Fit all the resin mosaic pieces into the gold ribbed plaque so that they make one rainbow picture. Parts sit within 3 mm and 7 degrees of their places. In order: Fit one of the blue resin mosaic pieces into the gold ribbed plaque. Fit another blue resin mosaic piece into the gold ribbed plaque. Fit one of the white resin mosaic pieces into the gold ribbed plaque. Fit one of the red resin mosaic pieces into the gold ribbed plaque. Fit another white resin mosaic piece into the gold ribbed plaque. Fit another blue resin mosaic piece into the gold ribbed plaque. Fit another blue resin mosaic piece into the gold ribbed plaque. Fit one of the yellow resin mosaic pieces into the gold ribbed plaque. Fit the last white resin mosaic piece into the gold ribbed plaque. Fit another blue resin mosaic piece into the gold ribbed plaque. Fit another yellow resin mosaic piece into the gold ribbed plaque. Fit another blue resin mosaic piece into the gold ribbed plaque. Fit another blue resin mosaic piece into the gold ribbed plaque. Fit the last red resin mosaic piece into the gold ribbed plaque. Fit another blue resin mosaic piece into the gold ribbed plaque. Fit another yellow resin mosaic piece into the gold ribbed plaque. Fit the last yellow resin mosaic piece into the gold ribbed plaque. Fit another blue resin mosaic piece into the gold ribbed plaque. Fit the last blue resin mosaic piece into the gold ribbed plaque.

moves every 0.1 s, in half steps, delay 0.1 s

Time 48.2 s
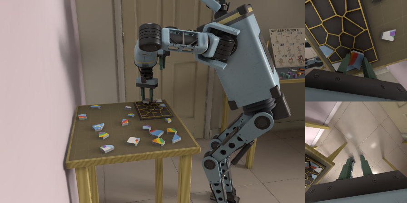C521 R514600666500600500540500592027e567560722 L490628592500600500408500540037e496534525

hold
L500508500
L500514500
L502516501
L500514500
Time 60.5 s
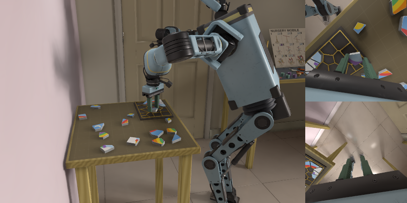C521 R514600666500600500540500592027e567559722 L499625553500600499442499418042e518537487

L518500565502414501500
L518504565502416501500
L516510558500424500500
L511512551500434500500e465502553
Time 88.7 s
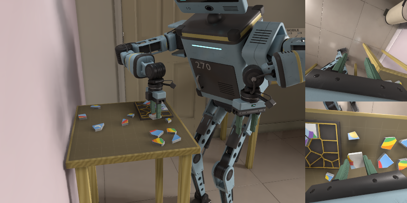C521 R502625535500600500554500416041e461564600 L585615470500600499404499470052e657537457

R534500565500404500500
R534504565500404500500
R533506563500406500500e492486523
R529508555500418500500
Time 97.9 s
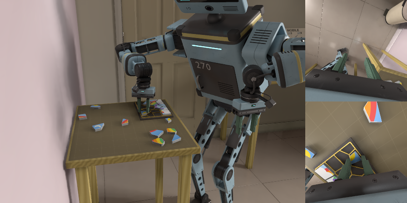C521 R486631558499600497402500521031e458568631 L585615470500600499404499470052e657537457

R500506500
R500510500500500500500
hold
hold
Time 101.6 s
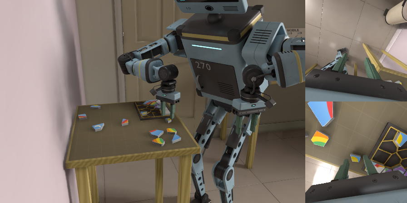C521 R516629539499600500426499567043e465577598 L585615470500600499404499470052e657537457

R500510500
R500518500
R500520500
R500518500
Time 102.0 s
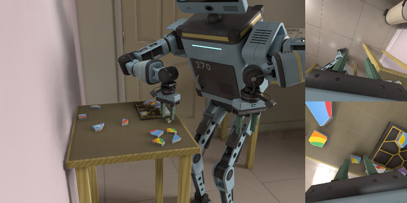C521 R516633539499600500426499567043e466578598 L585615470500600499404499470052e657537457

R500512500
R500504500500500500482
hold
hold
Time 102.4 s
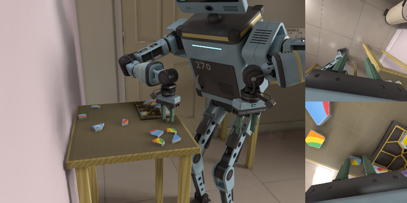C521 R516634539500600500426499567031e466579599 L585615470500600499405499470052e657537457

hold
hold
R500490500
R498480499500498500500
R491476502500488500500
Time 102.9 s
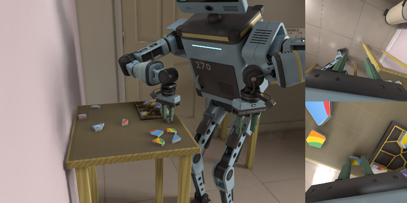C521 R516633539499600500426499567030e466579599 L585615470500600499405499470052e657537457

R482476506500474500500
R468476510500454500500
R457478513500438500500
R448484517500424500500e477460539
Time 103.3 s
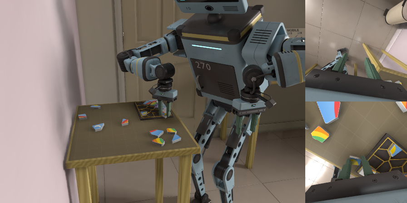C521 R510627541499600500411499546030e464574601 L585615470500600499404499470052e657537457

R441490519500412500500
R437496520500406500500
R437502520500408500500
R444506516500418500500
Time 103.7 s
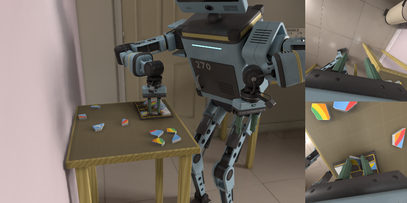C521 R498626545500600500402500482030e459567610 L585615470500600499404499470052e657536457

R455512515500432500500
R466512510500450500500
R480508507500468500500
R491504504500482500500
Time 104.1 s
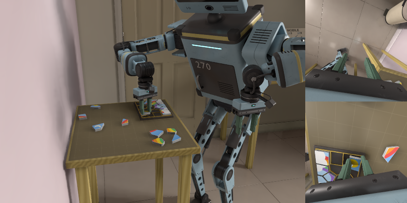C521 R489628547500600500419500441030e457565618 L585615470500600499404499470052e657536457

hold
hold
R500508500
R500514500
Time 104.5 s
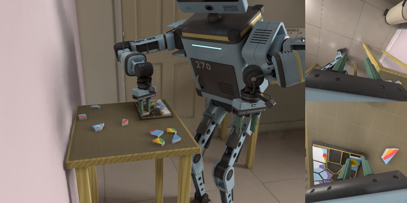C521 R488628548500600500422500437030e457564619 L585615470500600499405499470052e657536457

R500516500
R500514500
R500510500
R500508500
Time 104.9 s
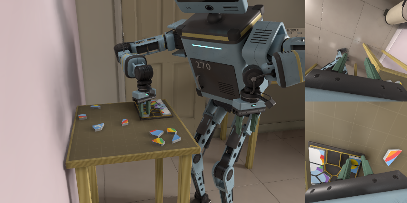C521 R488631548500600500422500437030e458566619 L585615470500600499404499470052e657536457

hold
hold
hold
R500500500500500500510
R500500500500500500505
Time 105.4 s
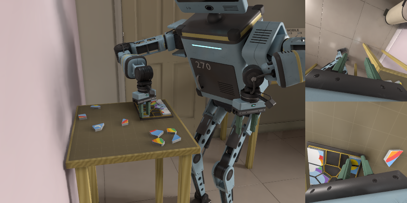C521 R488632548500600500422500437030e458566619 L585615470500600499404499470052e657536457

hold
hold
R500494500
R500484500
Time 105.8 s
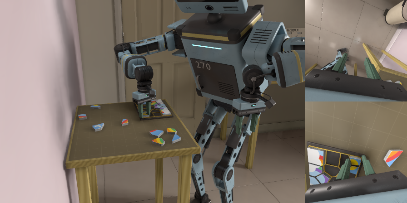C521 R488632548500600500422500437035e458566619 L585615470500600499404499470052e657536457

R493478496500506500500
R482478491500518500500
R463480482500534500500e498484493
R444482470502552501500
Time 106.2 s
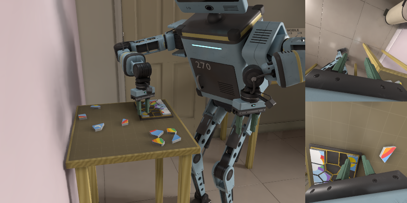C521 R485628547500600500417500444035e457565619 L585615470500600499404499470052e657536457

R425486461502568501521
R411490453500584500500
R402494449499592502500
R398498448499594502500
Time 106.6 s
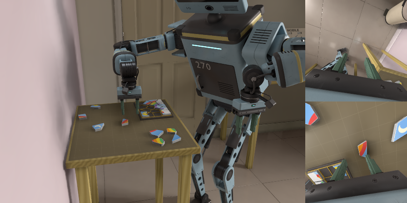C521 R468624537501600500400501497056e457563615 L585615470500600499405499470052e657536457

R400504448499592502500
R400510448499592502500
R407516452499586502500
R422518460499572502500
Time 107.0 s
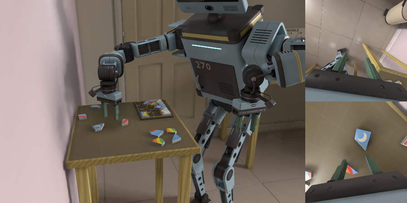C521 R446625526501600500421500562056e460564604 L585615470500600499405499470052e657536457

R444518470499552502500
R463514482499534502500
R480510490499520502500
R493504496
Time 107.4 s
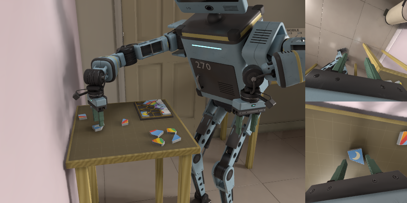C521 R435628521501600500448500585056e464565593 L585615470500600499404499470052e657536457

hold
hold
R498510499
R498520499
R500522500
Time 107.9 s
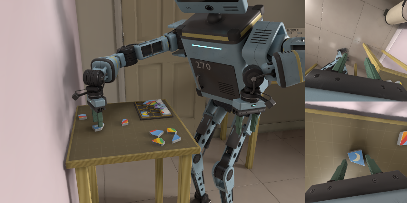C521 R435630520500600500449500586056e465566591 L585615470500600499404499470052e657536457

R501514498
R502510499
R502506501500500500483
hold
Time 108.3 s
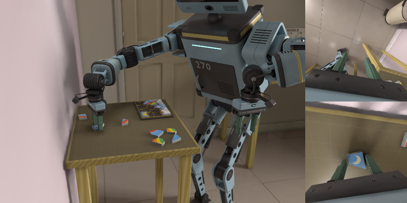C521 R435633520500600500449500586056e466567591 L585615470500600499404499470052e657536457

hold
hold
R500498500
R500490500500500500495
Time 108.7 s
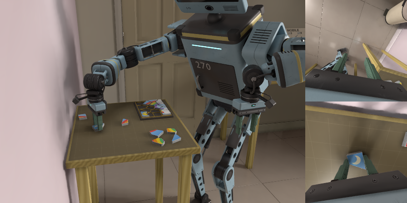C521 R435633520500600500449500586043e466567591 L585615470500600499405499470052e657536457

R499480502
R507476512
R516476525500502500500
R527480545498506499500e470484566
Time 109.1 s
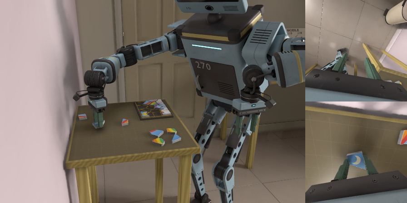C521 R436629522500600500449500586043e464566593 L585615470500600499404499470052e657536457

R539482562500510500500e469488585
R551486582500512500500e473496600
R558488592501512498500e480498606
R561492599501512498500e488496607
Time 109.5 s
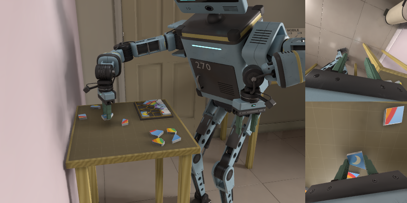C521 R445626537499600499456500590043e458564611 L585615470500600499404499470052e657537457

R564498600501512498500e495496602
R562498599501512498500
R562502599502512499500
R561500597502514499500
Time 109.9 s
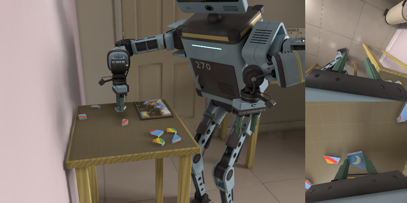C521 R458625558499600499464501593043e457563633 L585615470500600499404499470052e657537457

R561500597501514498500
R562502599501512498500
R561506597501512498500
R553510582502510499500
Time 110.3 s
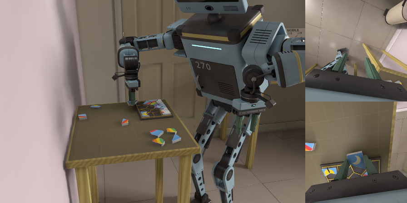C521 R472626580500600499473501596043e461562654 L585615470500600499404499470052e657537457

R541512565502508501500
R527510545500506500500
R518506527
R509504513501502498500
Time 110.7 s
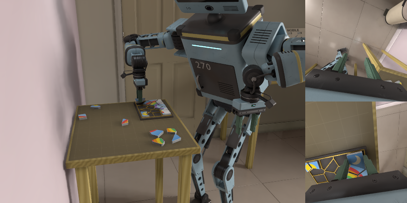C521 R480628592500600500479500598043e467560667 L585615470500600499405499470052e657537457

hold
hold
hold
R498508499
R498514499
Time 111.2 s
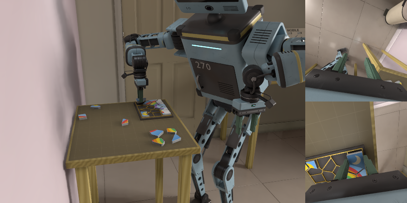C521 R480628593500600500479500598043e468559669 L585615470500600499405499470052e657537457

R500516500
R502514501e497498495
R502512501
R500508500
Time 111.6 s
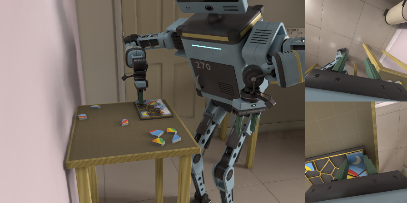C521 R480632593500600500479500598043e467560668 L585615470500600499404499470052e657537457

hold
hold
R500502500500500500510
R500502500500500500505
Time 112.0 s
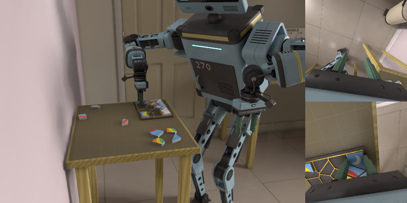C521 R480632593500600500479500598043e467560668 L585615470500600499404499470052e657537457

hold
hold
R500498500
R500488500
R496478499
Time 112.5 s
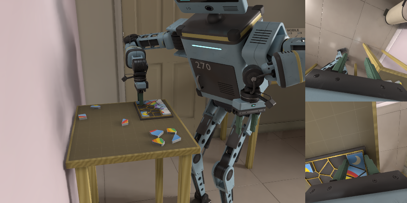C521 R480633593500600500479500598048e467560668 L585615470500600499404499470052e657537457

R484476498500492500500
R469478494500482500500
R447482490500470500500
R425486488500458500519
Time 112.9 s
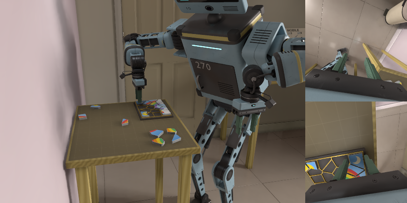C521 R477628593500600500473500596048e467558668 L585615470500600499404499470052e657537457

R405488485499446502500
R391492481499438502500
R385496482500436500500
R383500481500434500500
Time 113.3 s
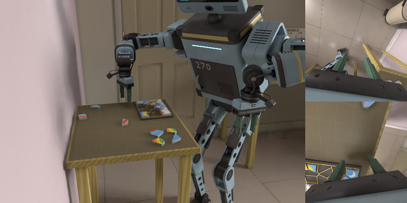C521 R454625589500600500435500576067e465558664 L585615470500600499405499470052e657537457

R383506481499434502500e480500457
R387512480499434502500
R405516485499444502500
R425518488499454502500
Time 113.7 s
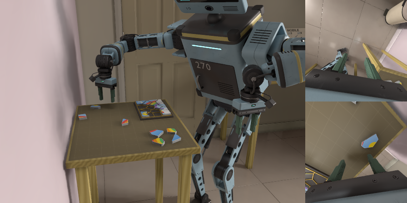C521 R430626584501600499407501537067e460559654 L585615470500600499405499470052e657537457

R448516492499468502500
R466512495499482502500
R484506498499492502500
hold
